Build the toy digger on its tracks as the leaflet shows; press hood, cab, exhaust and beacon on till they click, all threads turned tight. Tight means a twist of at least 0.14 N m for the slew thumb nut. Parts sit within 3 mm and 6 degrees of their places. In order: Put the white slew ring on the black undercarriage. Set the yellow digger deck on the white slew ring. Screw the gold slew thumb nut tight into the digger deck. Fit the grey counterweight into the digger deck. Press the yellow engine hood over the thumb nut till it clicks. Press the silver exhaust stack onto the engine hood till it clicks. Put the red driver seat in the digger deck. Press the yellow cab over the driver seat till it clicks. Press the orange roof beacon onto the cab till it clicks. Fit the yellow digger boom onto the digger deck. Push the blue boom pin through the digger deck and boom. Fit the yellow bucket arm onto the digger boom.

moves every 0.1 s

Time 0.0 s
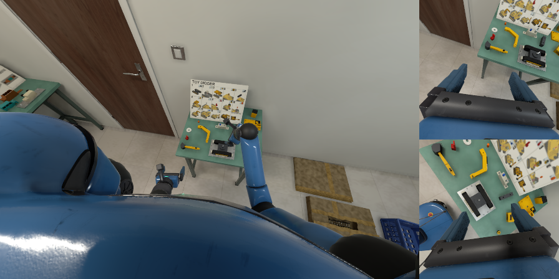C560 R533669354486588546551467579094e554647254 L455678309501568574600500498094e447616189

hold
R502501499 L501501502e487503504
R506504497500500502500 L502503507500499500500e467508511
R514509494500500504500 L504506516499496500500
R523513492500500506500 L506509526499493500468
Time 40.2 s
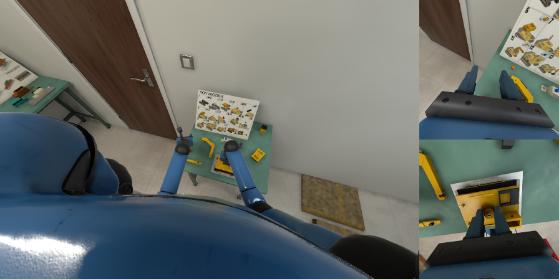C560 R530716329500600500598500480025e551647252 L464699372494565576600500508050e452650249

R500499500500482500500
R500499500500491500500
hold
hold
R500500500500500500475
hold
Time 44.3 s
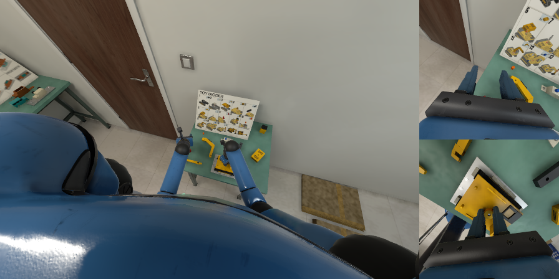C560 R530716329500600500583500555020e551647253 L464699372494565576600500508050e452650249

hold
hold
hold
hold
hold
R500499500500477500500
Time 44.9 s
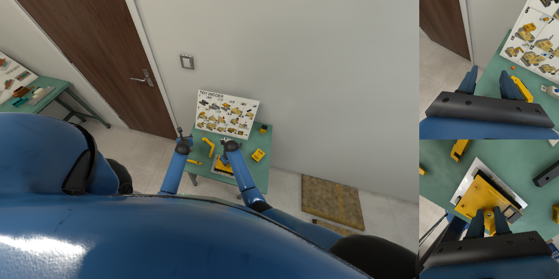C560 R530716329500600500581500559025e551647253 L464699372494565576600500508050e452650249

R500499500500455499500
R500500500500448499500
R500500500500447500500
R500500500500447500500
R500500500500447500500
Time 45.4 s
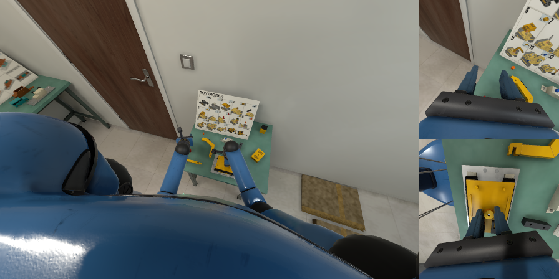C560 R530716329501600501494499600025e551647252 L464699372494565576600500508050e452650249

R500499500499447500500
R500499500499447500500
R500500500500447500500
R500500500500447500500
R500499500500447499500
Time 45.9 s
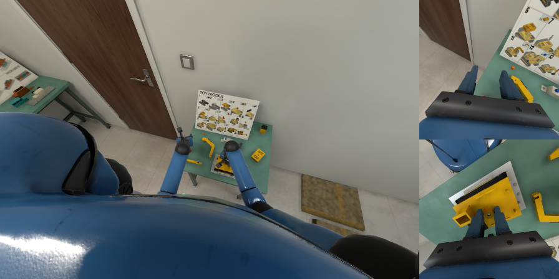C560 R530716329500600501412500547025e551647252 L464699372494565576600500508050e452650249

R500499500500447499500
R500500499500447500500
R500500500499447500500
R500500500499447500500
R500500500500447500500
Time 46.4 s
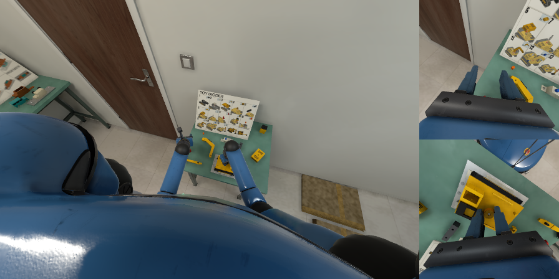C560 R530716329500600500413500450025e551647253 L464699372494565576600500508050e452650249

R500500500500447500500
R500499500500447499500
R500499500500447499500
R500500499500447500500
R500500500500447500500
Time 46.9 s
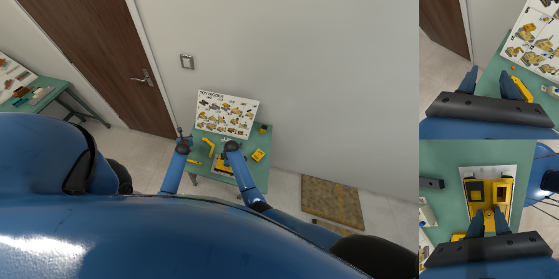C560 R530716329500600500497500400025e551647252 L464699372494565576600500508050e452650249

R500500500500447500500
R500499500500447500500
R500499500500447499500
R500500500500447499500
R500500500499448500500
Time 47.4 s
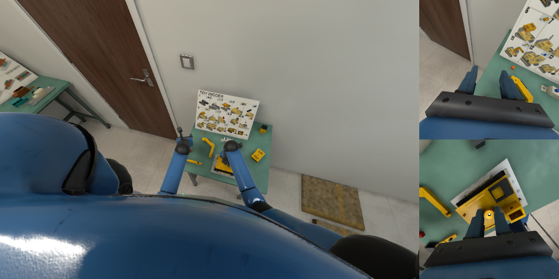C560 R530716329501600500583500445025e551647252 L464699372494565576600500508050e452650249

R500500500499455500500
R500500500500463500500
R500500499500473500500
R500499499500482500500
R500499500500491500500
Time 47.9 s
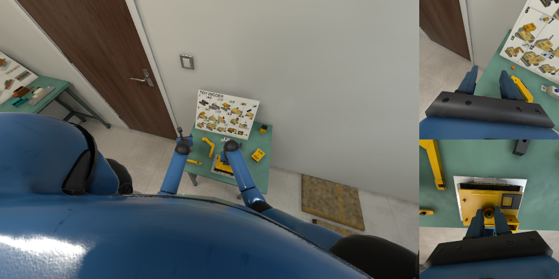C560 R530716329501600500600499496025e551647253 L464699372494565576600500508050e452650249

hold
hold
R500500500500500500475
hold
hold
hold
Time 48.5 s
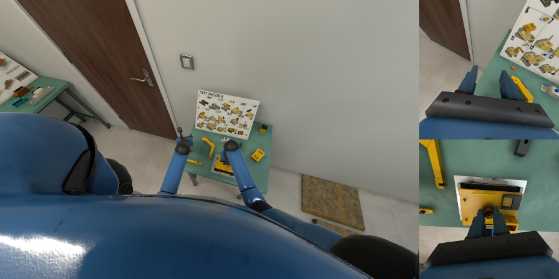C560 R530716329501600500600499497021e551647253 L464699372494565576600500508050e452650249

R500500500500504500500
R500500500501523500500
R500500500501542500500
R500500500500551500500
R500500500500553500500
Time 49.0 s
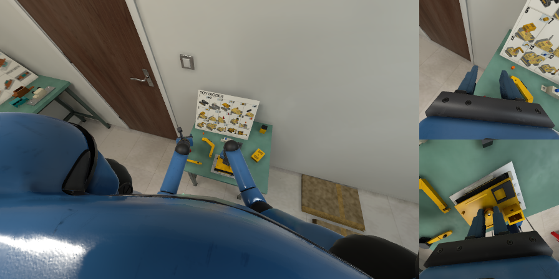C560 R530716329501600500578499438020e551647253 L464699372494565576600500508050e452650250

R500500500500553501500
R500500500501553501500
R500500500501553500500
R499500500501553500500
R499500500501553500500
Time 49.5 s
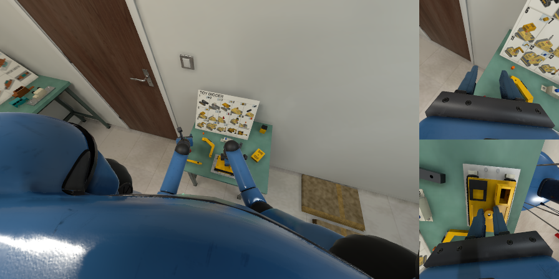C560 R530716329500600500489500401020e551647253 L464699372494565576600500508050e451650249

R499500500501553500500
R500500500501553500500
R500500500501553500500
R500500500501554500500
R500500500501553500500
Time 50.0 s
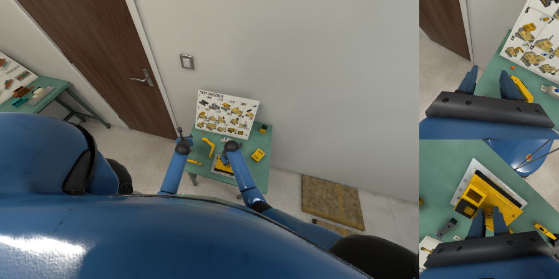C560 R530716329500600500409500458020e551647252 L464699372494565576600500508050e452650249

R500500501501553500500
R500500500501553500500
R500500500501553500500
R500500500500553500500
R500500500500553500500
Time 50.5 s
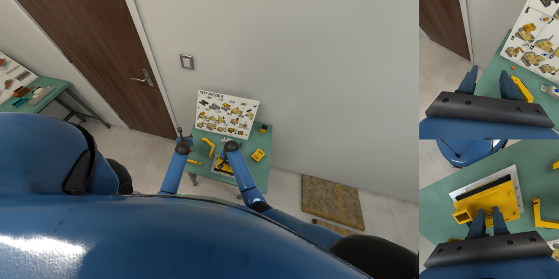C560 R530716329501600500416500554020e551647252 L464699372494565576600500508050e452650250

R500500500501553500500
R500500500501553500500
R500500500500553500500
R500500500501554501500
R500500500501553501500
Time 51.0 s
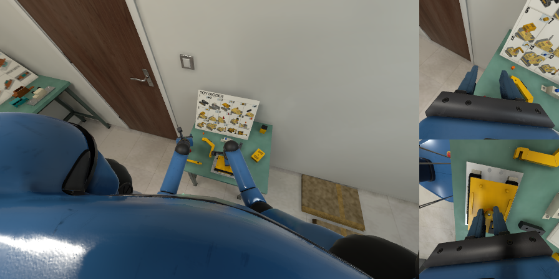C560 R530716329501600500502500600020e551647253 L464699372494565576600500508050e452650249

R500500500501553500500
R500500500501552500500
R500500500501545500500
R500500500501537500500
R500500500501527500500
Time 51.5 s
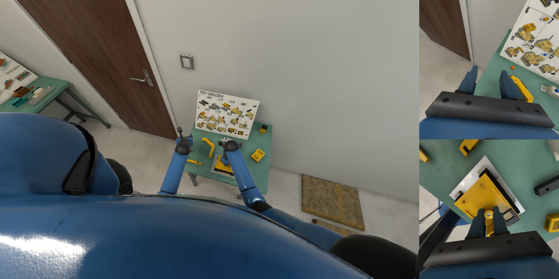C560 R530716329500600500576500565020e551647253 L464699372494565576600500508050e452650249

R500500500500518500510
R500500500500510500505
hold
hold
hold
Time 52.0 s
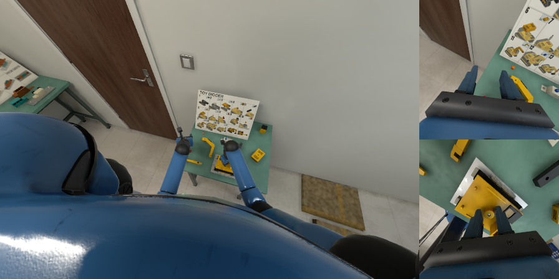C560 R530716329500600500584500555026e551647253 L464699372494565576600500508050e452650249

hold
hold
hold
R500499500500477500500
R500499500500455500500
R500500500500448499500
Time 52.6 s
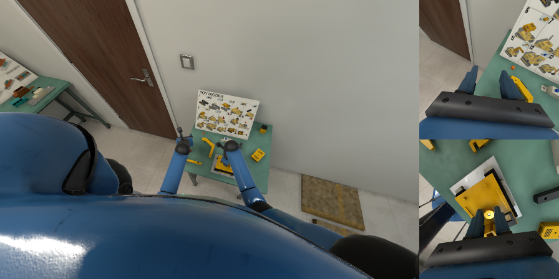C560 R530716329501600500552499585025e551647253 L464699372494565576600500508050e452650249

R500500500500447499500
R500500500500447500500
R500500500500447500500
R500499500499447500500
R500499500499447500500
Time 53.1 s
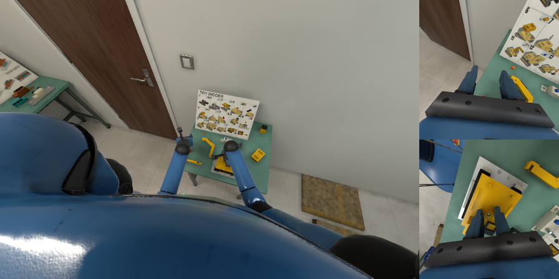C560 R530716329501600500455500589025e551647253 L464699372494565576600500508050e452650250

R500500500500447500500
R500500499500447500500
R500499499500447500500
R500499500500447499500
R500500500500447499500
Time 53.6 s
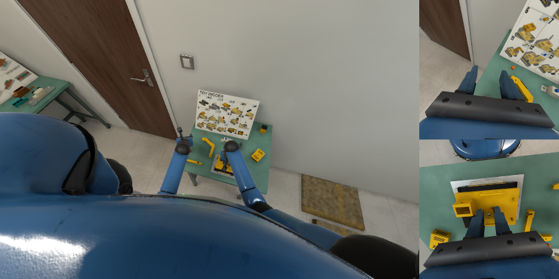C560 R530716329501600501400501509025e551647252 L464699372494565576600500508050e452650250

R500500500499447500500
R500500500499447500500
R500500500500447500500
R500500500500447500500
R500499500500447500500
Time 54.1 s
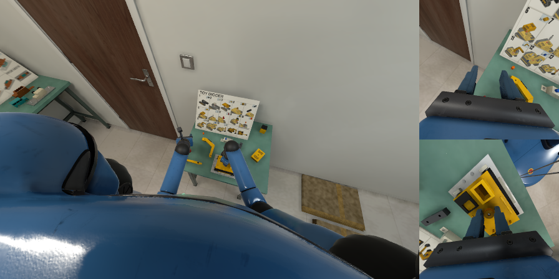C560 R530716329500600500440500420025e551647252 L464699372494565576600500508050e452650249

R500499500500447500500
R500500500500447499500
R500500500500447499500
R500500500500447500500
R500500500500447500500
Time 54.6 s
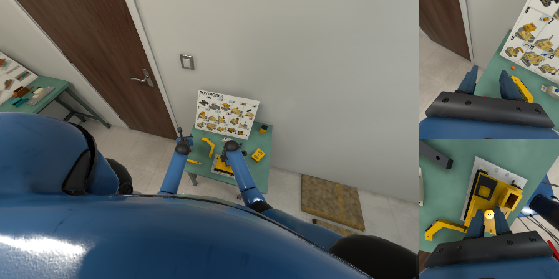C560 R530716329500600500537500407025e551647253 L464699372494565576600500508050e452650249

R500499499500447500500
R500499499500447500500
R500500500500448499500
R500500500500455499500
R500499500500463500500
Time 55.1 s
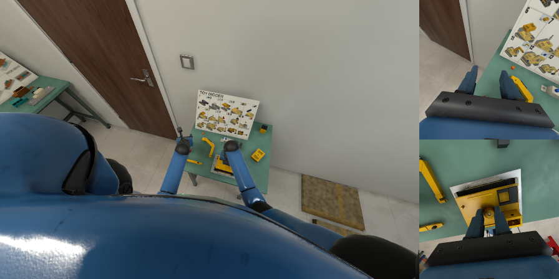C560 R530716329501600500597499474025e551647252 L464699372494565576600500508050e452650249

R500500500500473500500
R500500500500482500500
R500500500500491500500
R500499500500497500500
hold
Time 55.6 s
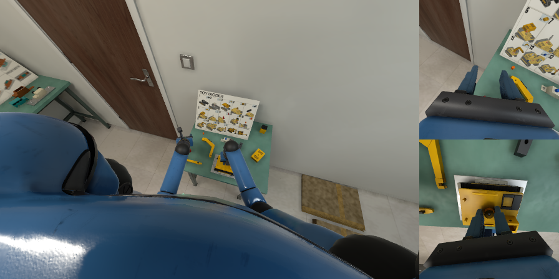C560 R530716329501600500600499498025e551647252 L464699372494565576600500508050e452650249

hold
R500500500500500500475
hold
hold
hold
R500500500500504500500
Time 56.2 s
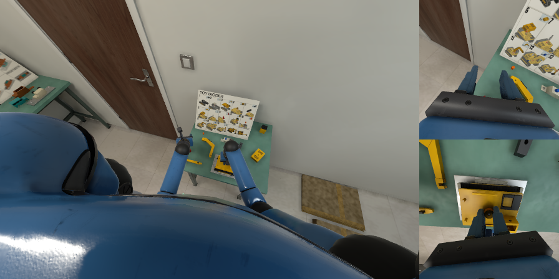C560 R530716329501600500600499497021e551647252 L464699372494565576600500508050e451650249

R500500500500523500500
R500500500500543500500
R500500500500551500500
R500500500500553500500
R500500500500553501500
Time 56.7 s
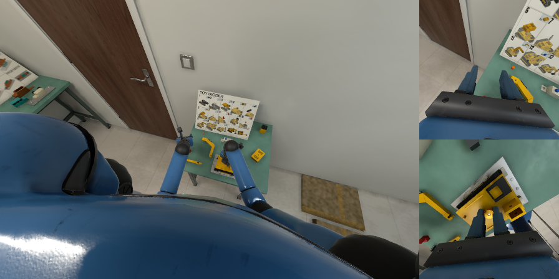C560 R530716329501600500564499423021e551647253 L464699372494565576600500508050e452650249

R500500500501553501500
R500500500501553500500
R500500500501553500500
R499500500501553500500
R500500500501553500500
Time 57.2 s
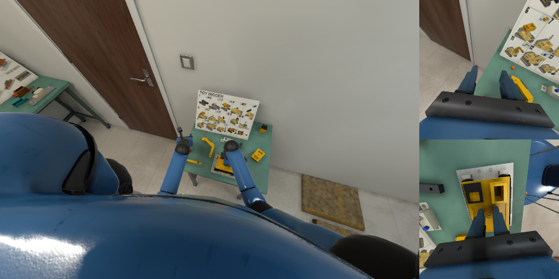C560 R530716329501600500469500405021e551647253 L464699372494565576600500508050e451650249

R500500500501553501500
R500500500501554500500
R500500500501554500500
R500500500501553500500
R500500500501553500500
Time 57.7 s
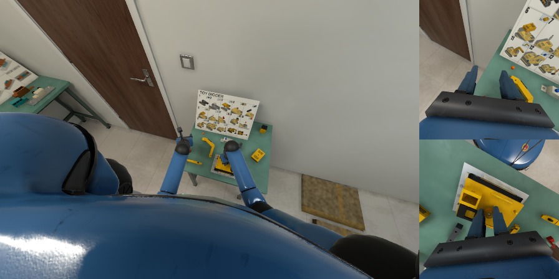C560 R530716329500600501403500477021e551647252 L464699372494565576600500508050e452650249

R500500500500553500500
R500500500500553500500
R500500500500553500500
R500500500500553500500
R500500500501553500500
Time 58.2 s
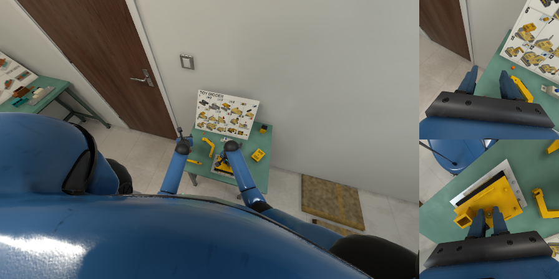C560 R530716329501600500429500570021e551647253 L464699372494565576600500508050e452650249

R500500500501553500500
R500500500501553500500
R500500500501553500500
R500500500501553501500
R500500500501553501500
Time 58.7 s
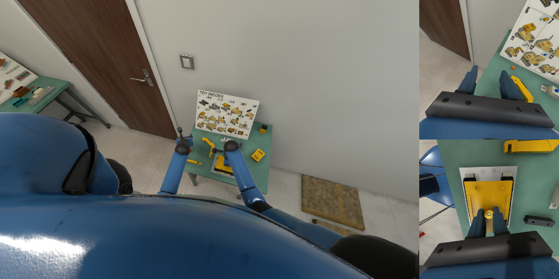C560 R530716329501600500522500598021e551647253 L464699372494565576600500508050e452650249

R500500500501552500500
R500500500501545500500
R500500500501537500500
R500500500501527500500
R500500500500518500510
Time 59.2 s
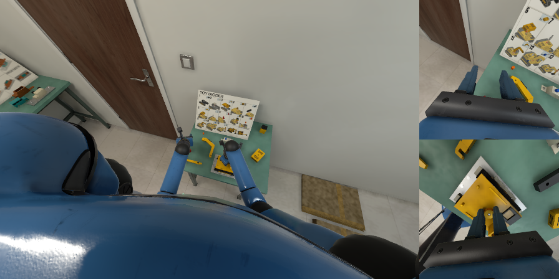C560 R530716329500600500580500560021e551647253 L464699372494565576600500508050e452650249

R500500500500510499505
hold
hold
hold
hold
hold
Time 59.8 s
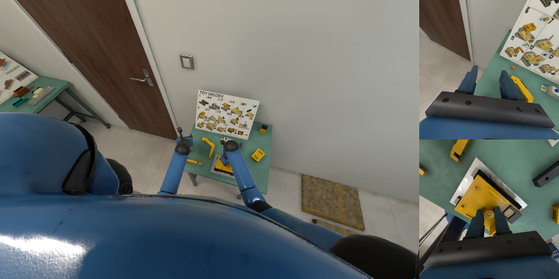C560 R530716329501600500583499555026e551647253 L464699372494565576600500508050e452650249

hold
R500500500500477500500
R500500500500455500500
R500499499500448500500
R500499499500447500500
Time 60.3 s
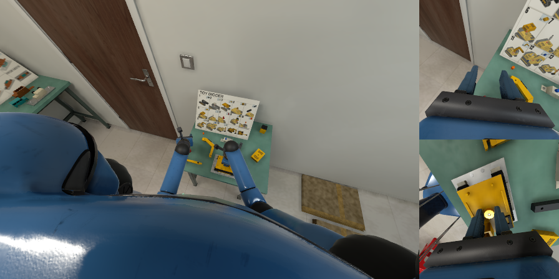C560 R530716329501600501534499594026e551647252 L464699372494565576600500508050e452650249

R500500500500447500500
R500500501499447500500
R500499500499447500500
R500499500500447500500
R500500500500447500500
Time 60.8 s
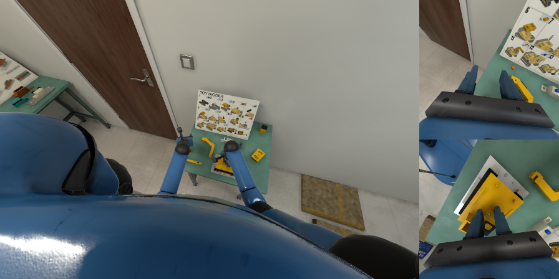C560 R530716329500600501438500578026e551647252 L464699372494565576600500508050e452650249

R500500500500447500500
R500500500500447499500
R500500500500447499500
R500499500500447500500
R500499500499447500500
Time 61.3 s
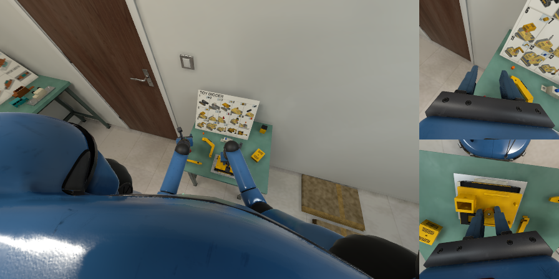C560 R530716329500600501401500488026e551647252 L464699372494565576600500508050e452650249

R500500500499447499500
R500500500500447500500
R500500499500447500500
R500499499500447500500
R500499500500447500500
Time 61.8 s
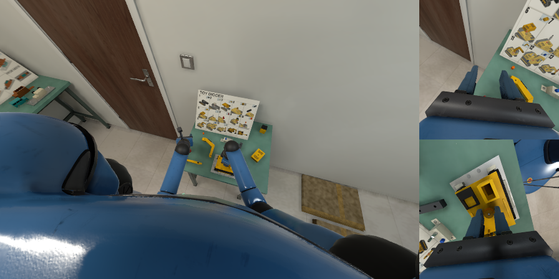C560 R530716329500600500458500409026e551647252 L464699372494565576600500508050e452650249

R500500500500447499500
R500500500500447499500
R500500500500447500500
R500499500499447500500
R500499500500447499500
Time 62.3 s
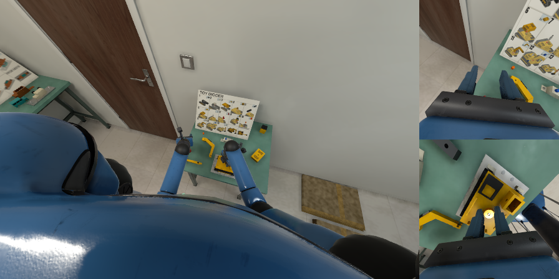C560 R530716329500600500555500416026e551647253 L464699372494565576600500508050e452650249

R500500500500447500500
R500500499500448500500
R500500500500455500500
R500500500500463500500
R500499500500473500500
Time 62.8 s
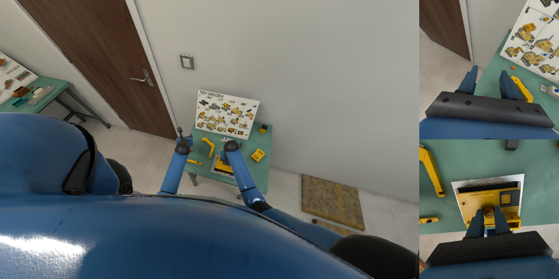C560 R530716329500600500599500485026e551647253 L464699372494565576600500508050e452650249

R500499500500482500500
R500500500500491500500
R500500500500497500500
hold
hold
R500500500500500500475
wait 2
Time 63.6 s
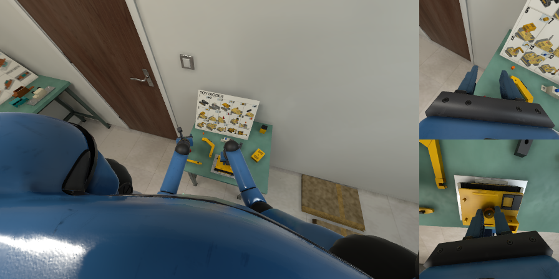C560 R530716329500600500600500498026e551647253 L464699372494565576600500508050e452650249

hold
hold
hold
R500499500500512500500
R500499500500533500500
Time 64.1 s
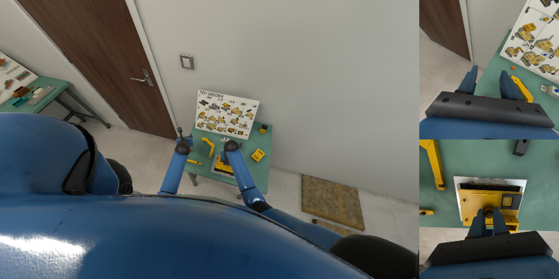C560 R530716329500600500600500490020e551647253 L464699372494565576600500508050e451650249

R500499500500546500500
R500500500500550500500
R500500500500551500500
R500499500501551500500
R500499500501551500500
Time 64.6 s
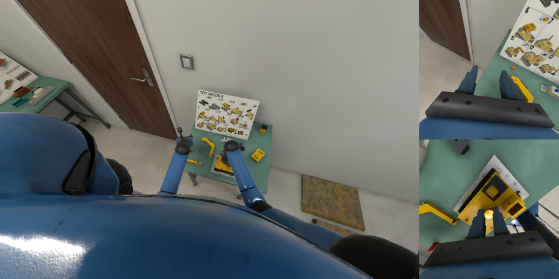C560 R530716329501600500551500414020e551647253 L464699372494565576600500508050e452650250

R499500500500551500500
R499500500500551501500
R500499500501551501500
R500499500501551500500
R500500500501551500500
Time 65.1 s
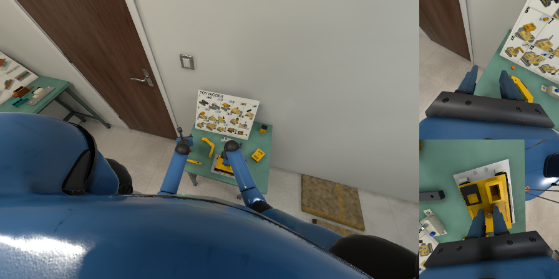C560 R530716329500600500457500410020e551647252 L464699372494565576600500508050e451650249

R499500500501551500500
R499500500500551500500
R500500500500551500500
R500500499501551500500
R500499499501551500500
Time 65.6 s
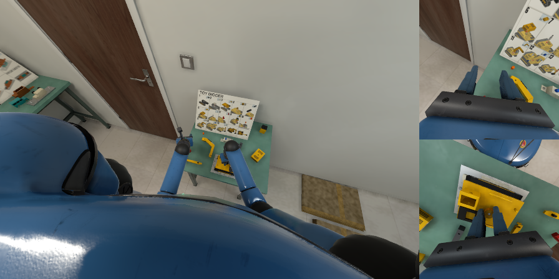C560 R530716329500600500401500485020e551647252 L464699372494565576600500508050e451650249

R500499500501551500500
R499500500500551500500
R499499500500551500500
R499499500500551500500
R500499500500551500500
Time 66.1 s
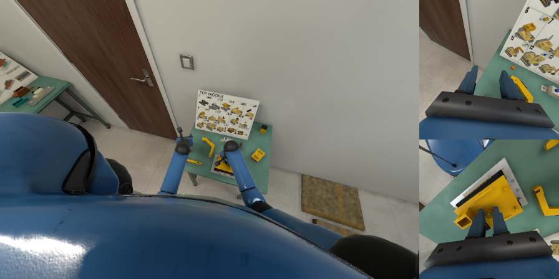C560 R530716329501600500432500573020e551647252 L464699372494565576600500508050e451650249

R500499500501551500500
R500499500501551500500
R499499500501551500500
R500499500501551501500
R500499500500548501500
